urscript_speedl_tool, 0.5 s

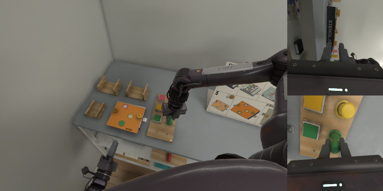R 146 639 339, 0 100 0, 100 0 9, 23. L -140 662 209, 27 -1 96, 0 -100 -1, 18. Base. Head -18 52. Camera 1555, 0 79 61, 100 0 0

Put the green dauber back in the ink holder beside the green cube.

speedl(in_tool([0.000, 0.000, 0.009, 0.00, 0.00, 0.00]), a=5) # right
rq_move(161) # right
speedl(in_tool([0.000, 0.000, 0.000, 0.00, 0.00, 0.00]), a=5) # left
rq_move(212) # left
set_base([0.000, 0.000, 0.000])
set_head([0.00, 0.00])
